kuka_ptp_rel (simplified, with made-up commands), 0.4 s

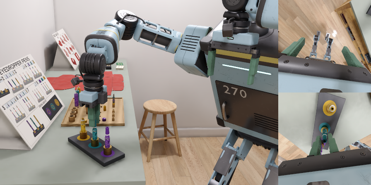R joints -31 134 45 91 111 -69 98, 553 -343 111, 0 -1 -100, -91 -42 0, 21. L joints 148 21 -82 108 -58 98 -89, 363 41 326, 0 0 -100, 0 -100 0, 110. Torso joints 383. Base. Camera 1083 393 526, -68 -66 -32, -71 71 2

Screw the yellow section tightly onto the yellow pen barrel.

R: PTP_REL {A1 3.04, A2 -0.83, A3 0.26, A4 0.59, A5 1.13, A6 -2.81, A7 -0.73}
